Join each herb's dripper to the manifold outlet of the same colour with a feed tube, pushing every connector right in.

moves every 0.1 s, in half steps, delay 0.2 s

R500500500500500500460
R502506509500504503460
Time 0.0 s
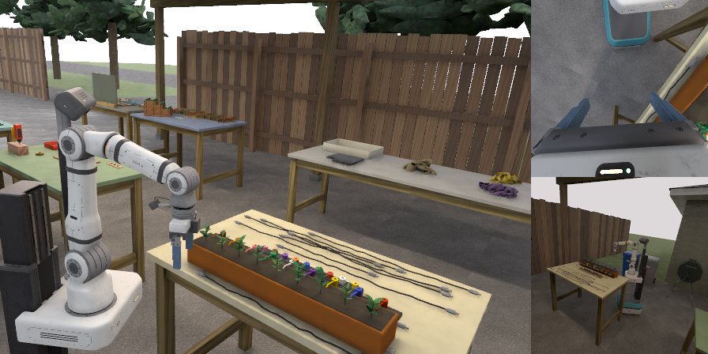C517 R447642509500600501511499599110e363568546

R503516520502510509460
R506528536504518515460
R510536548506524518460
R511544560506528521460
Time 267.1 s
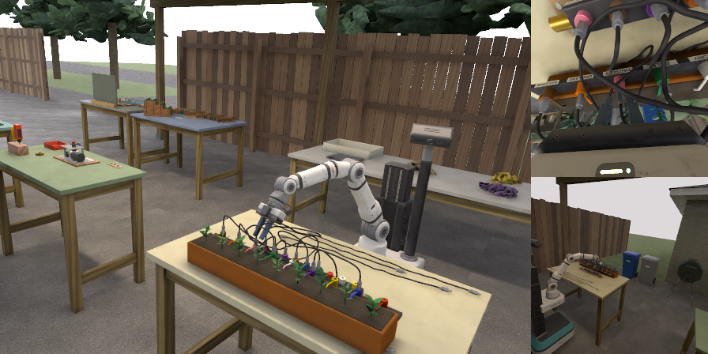C517 R501667607458582460569500428025e603615682

R569422517517526476500
R593444508517526474500
R613470498516526475500
R622490493515524473500
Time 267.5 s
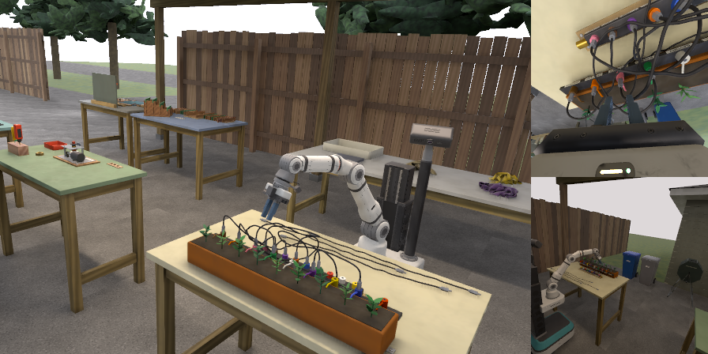C517 R510649612466591476557500418025e603616679

R627502489513524474500
R627508489510522474500
R627516487510522474500
R627518487509522473500
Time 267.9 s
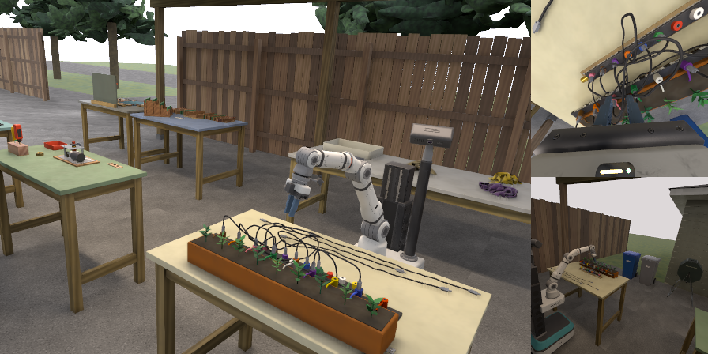C517 R533645611479597491542500409025e611613677

R624522486509522473500
R624526486506522472500
R626530485505522471500
R624532486503522472500
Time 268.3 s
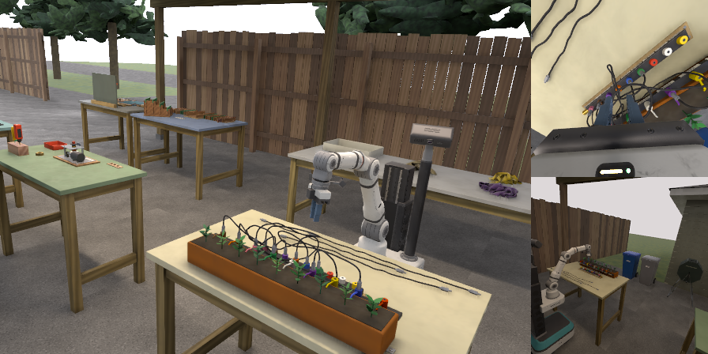C517 R558648608496600499527500404025e620609678

R623534485503522472500
R623534485502522473500
R622536483501522472500
R620536481501524472500
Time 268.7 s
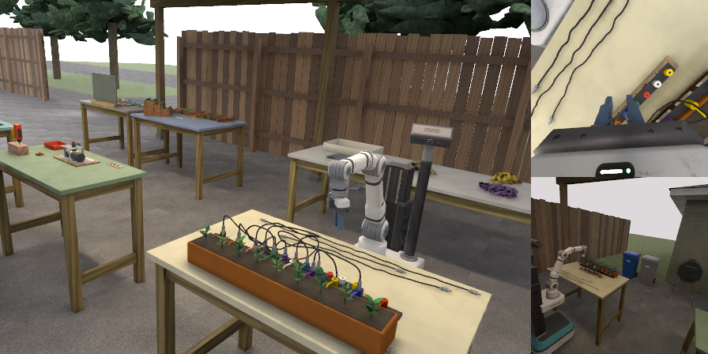C517 R582654606514599502512500401025e627606680

R620538481499524470500
R620538481498522471500
R620538481496522472500
R619538480495522474500
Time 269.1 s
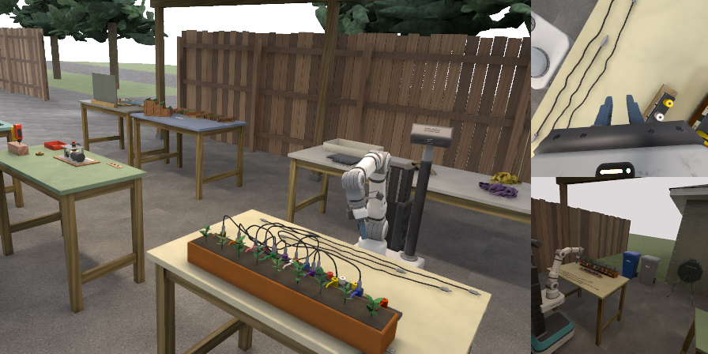C517 R606662602532595499495501400025e634603684

R619538480493522472500
R618538481493522472500
R616536480492524471500
R617536477491524472500
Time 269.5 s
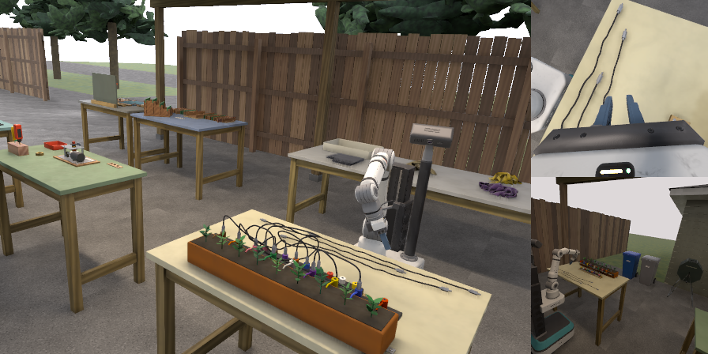C517 R630669599548587491480500402025e639601688

R612538478490522475500
R605540478489522476500
R585546476490520477500
R564550475491518482500
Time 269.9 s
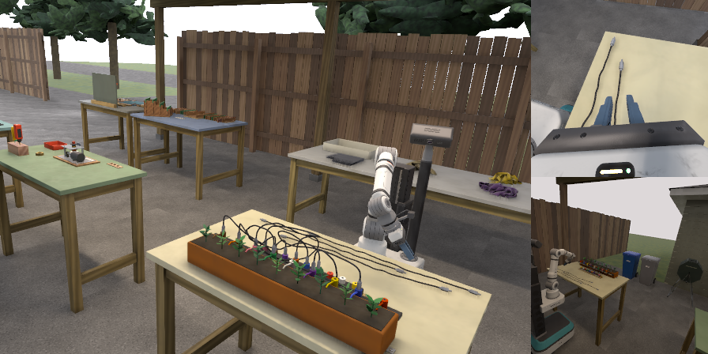C517 R653677595560577478465501406025e644600691

R544548475492514486500
R531540481493510488500
R515522490
hold
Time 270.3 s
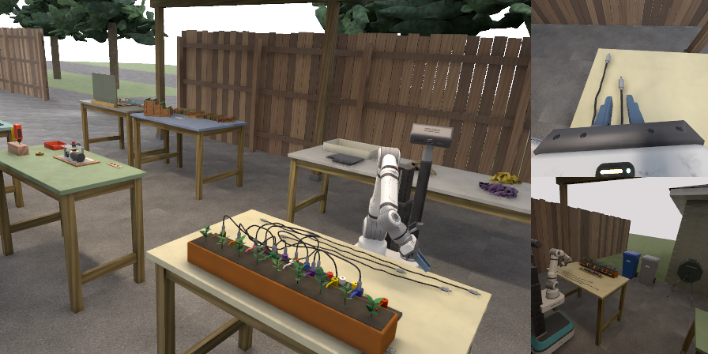C517 R668686590566567466454501411025e646600689

R500500500
hold
hold
R515508490
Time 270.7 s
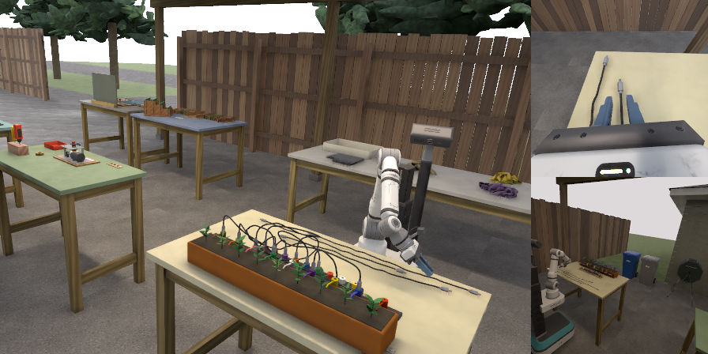C517 R670689589567564464452500412025e646601687

R532518480500502500500
R549528472
R553530471499502498500
R547532473
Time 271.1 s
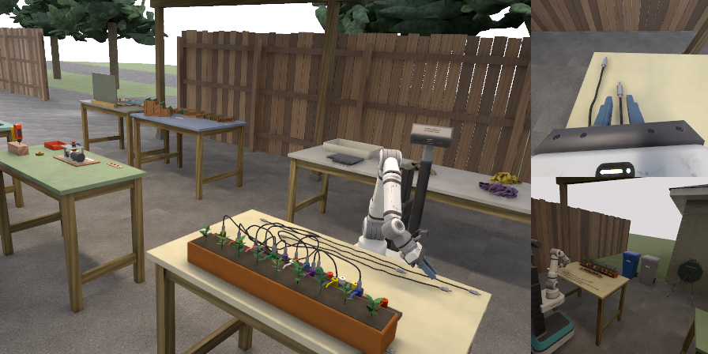C517 R674691586567564463452501413025e646601685

R538532477
R520530487
R508526497
R500516500
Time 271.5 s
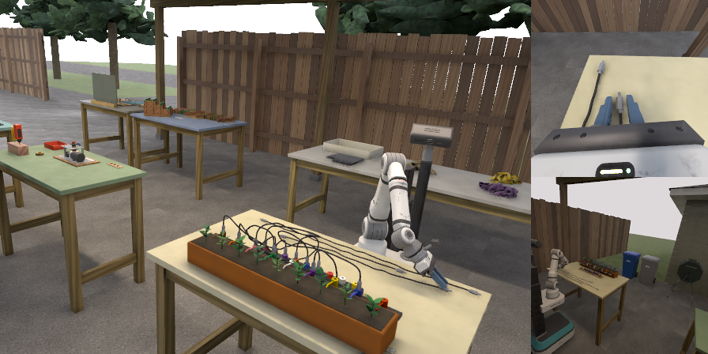C517 R683698581567564463451500413025e648604678

hold
hold
R500500500500502500475
hold
hold
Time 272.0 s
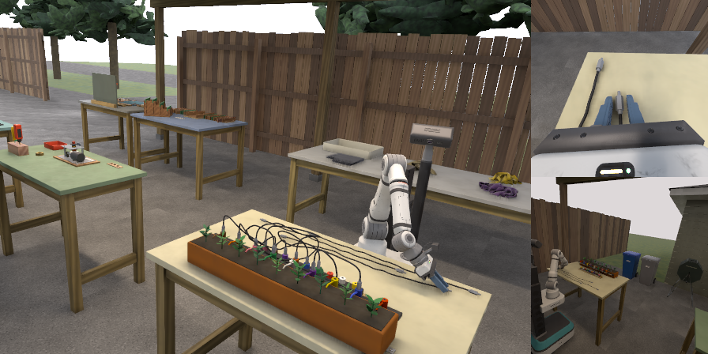C517 R683701581567564462451500413025e648605676

hold
hold
hold
hold
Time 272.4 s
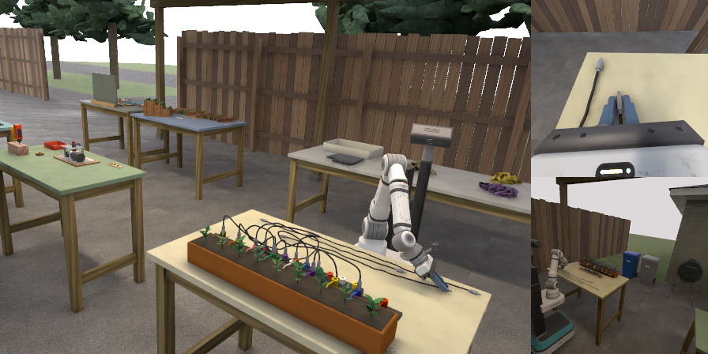C517 R683701581567564462450500413015e648605676

hold
R500482500502494506500
R500462503506488511500
R494438505508482517500
R483430508509478521500
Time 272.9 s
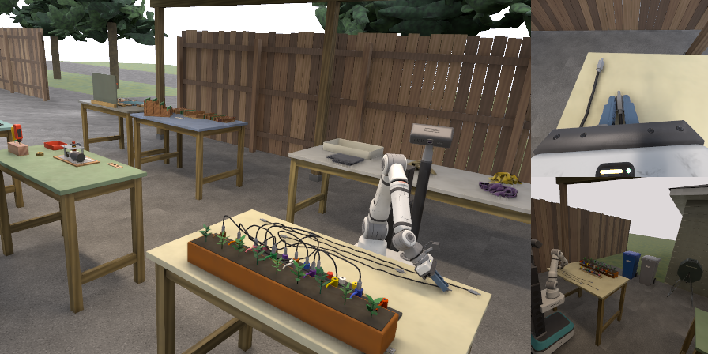C517 R683699581567566464453500412014e649605676

R459434509510476525500
R433446509509474528500
R412456511509474528500
R400462512508472529500
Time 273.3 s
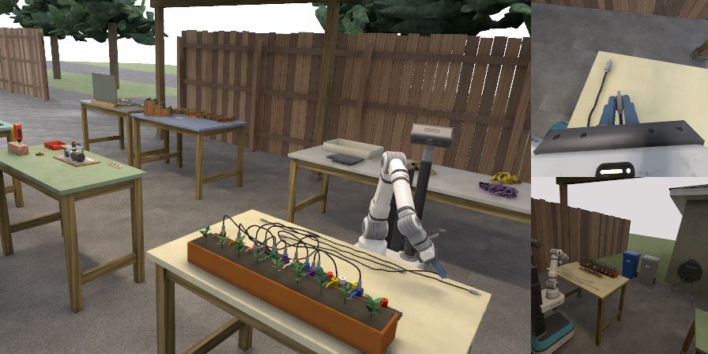C517 R678686583560577478466500406014e649603680

R397466512508472529500
R397466512506472531500
R396466511504474530500
R396464511502472532500
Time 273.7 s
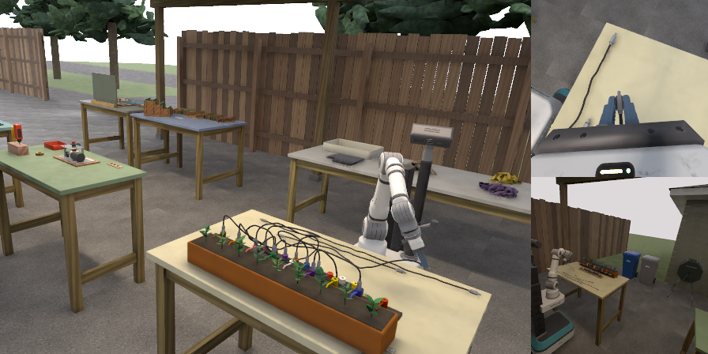C517 R658678585547588493485500401014e646604679

R395462509501472530500
R395464509499472531500
R395462509498472530500
R397462508496472531500
